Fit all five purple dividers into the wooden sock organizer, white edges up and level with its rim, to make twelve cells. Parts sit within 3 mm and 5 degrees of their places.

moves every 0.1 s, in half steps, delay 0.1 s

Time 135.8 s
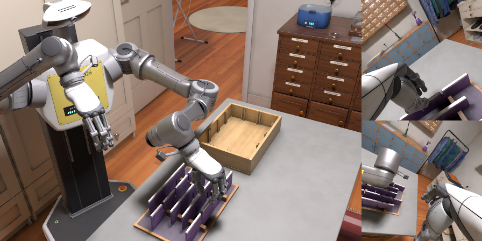C532 R439644459500600500560500420104t509490633i525612635m507613635r489613631e350620442 L515695446504600498415504553014t516464635i525434635m506435635r489434631e517665545

hold
hold
L500498504
L500496504
L500496504
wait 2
L497518504
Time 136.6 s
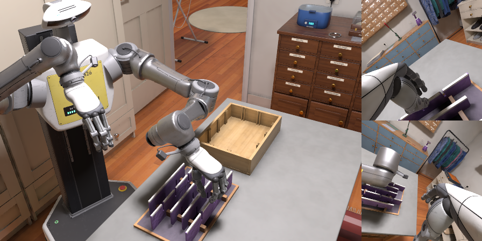C532 R439644459500600500560500420104t509490633i525612635m507613635r489613631e350620442 L515694447503600498415504553014t516464635i525434635m506435635r489434631e517665546

L495538503
L497544502
L498538501
L499522503
L499506503
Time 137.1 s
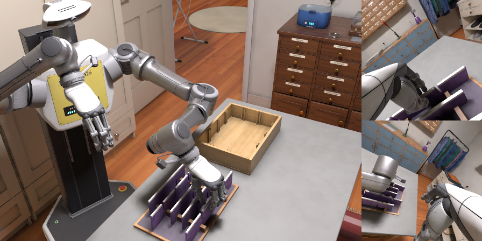C532 R439644459500600500560500420104t509490633i525612635m507613635r489613631e350620442 L515704447503600498415504553014t516464635i525434635m506435635r489434631e516671547

hold
hold
L499500503t501496500i500503500m500503500r500504500
Lt501494500i500505500m500504500r500505500
L499500503m500504500r500505500
Lt501495500i500505500m500505500r500505500
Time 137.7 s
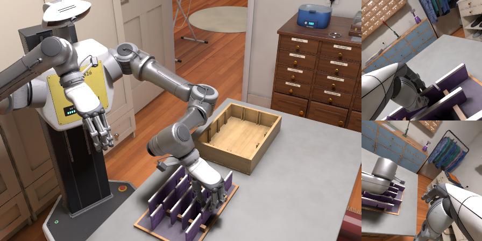C532 R439644459500600500560500420104t509490633i525612635m507613635r489613631e350620442 L515704447503600498415504553005t517459635i525438635m506438635r489438631e516671547

Lt501495500i500505500m500505500r500505500
L498494501t500500499i500505500m500505500r500505500
L498478501t501494498i499502499m500500499r500502499e500484496
L499456503t502486494i499504497m500501498r500503499e502474495
L499432503t503478492i498507496m500502498e501462490
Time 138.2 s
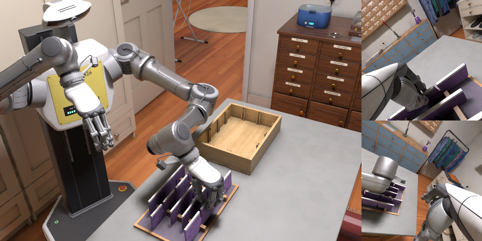C532 R439644459500600500560500420104t509490633i525612635m507613635r489613631e350620442 L515698447503600498415504553001t517458634i525441635m506441635r489442632e517668546

L500418509t502480492m500504498r500503499
L509408529t502482493i498510496r500504498
L521412555t501483494i498511496
L534440582502500499500t501483494
L545470601t501483494r500502499e548488578
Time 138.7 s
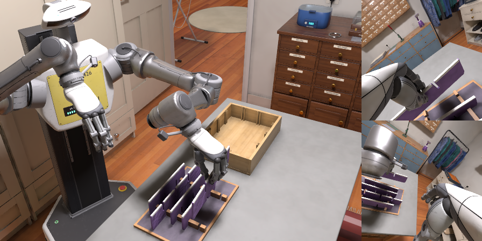C532 R439644459500600500560500420104t509490633i525612635m507613635r489613631e350620442 L520679460504600498416505553000t517457634i524440635m507441635r489443631e523658553

L547492609504502500500t501483493
L548496611506502499500t501483493
L546500612t501483493
L546500612503502498500t501483493
L546500612506502499500t501483493e526494612
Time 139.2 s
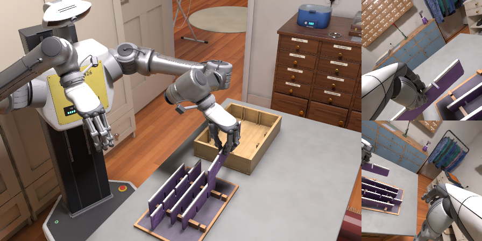C532 R439644459500600500560500420104t509490633i525612635m507613635r489613631e350620442 L534678490506600500417505555000t517457634i524440635m507441635r489443631e535659581

L546500612506502499500t501483493e519488611
L545500610t501483493e512484615
L545500610503502498500t501483493
L545498610505502497500t501483494
L544498608t501483494
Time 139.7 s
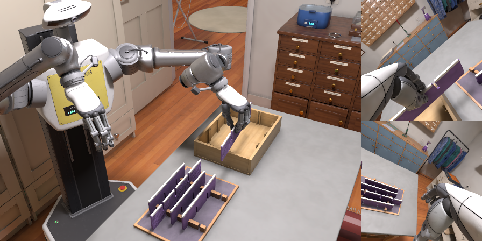C532 R439644459500600500560500420104t509490633i525612635m507613635r489613631e350620442 L545678517508600503418505557000t517457634i524440635m507441635r489443631e537653615

L540500601504500500500t500483494
L536506590t500483493
L522512561t500483493
L512516534502500499500t500483493
L505510513t500484493
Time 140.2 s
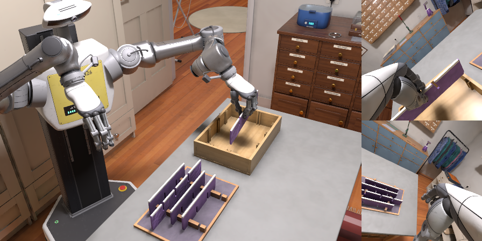C532 R439643459500600500560500420104t509490633i525612635m507613635r489613631e350620442 L554681537508600505418504557000t517457634i524440635m507441635r489443631e531645638

L500502504t500484493
Lt500484494
Lt500483494
Lt500483494
Lt500483494
Lt500483494
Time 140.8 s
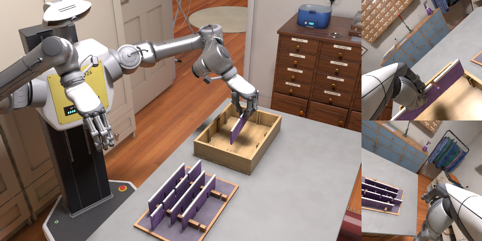C532 R439644459500600500560500420104t509490633i525612635m507613635r489613631e350620442 L554682537508600505418504557000t517457634i524440635m507441635r489443631e531645639

L495496498t500483494
Lt500483494
Lt500483493
Lt499483493
Lt499483493
L497502499502504499500t499484494
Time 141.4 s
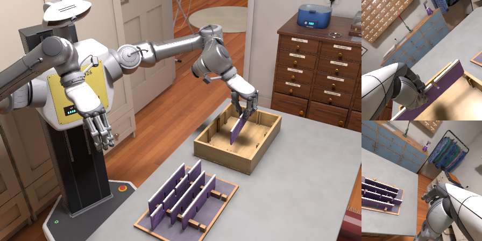C532 R439644459500600500560500420104t509490633i525612635m507613635r489613631e350620442 L554682537508600505418504557000t517457634i524440635m507441635r489443631e531645638

L498510497505510497500t499484494
L498516497507512496500t499484494
L498518497503508498500t499484494
L497518499t499484494
L497520502t499484494
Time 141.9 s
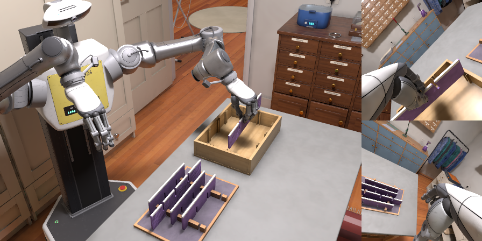C532 R439644459500600500560500420104t509490633i525612635m507613635r489613631e350620442 L554686536510599508422503563000t517457634i524440635m507441635r489443631e531647638

L497522502t499484494
L497522499t499484494
L497518499t499484494
L495516498t499484494e503508496
L495512498498500501500t499484494
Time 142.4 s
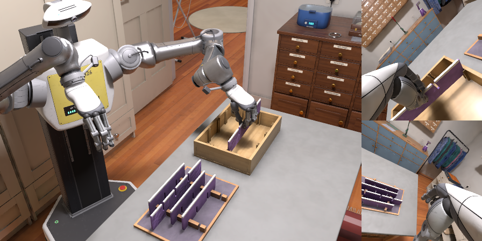C532 R439644459500600500560500420104t509490633i525612635m507613635r489613631e350620442 L554693536510599508422503563000t517457634i524440635m507441635r489443631e531650638

L497510499497500502500t498484494
L498514501493500504500t498484494
L497516502491500505500t498484494i499511496
L497520504493500504500t498483494
L497524502495500503500t498483494
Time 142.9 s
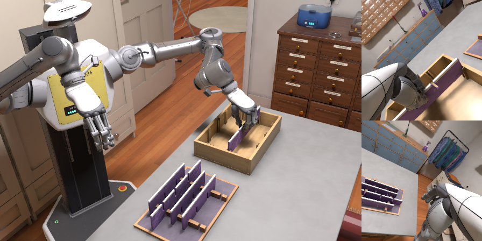C532 R439643459500600500560500420104t509490633i525612635m507613635r489613631e350620442 L555697537507600503422504562000t517457634i525441635m507441635r489443631e530650641

L497528499497502502500t498483494i499510496
L497528499t498483493
L496522500498500501500t498483493
L495514498t498483493
L495508498t498483494
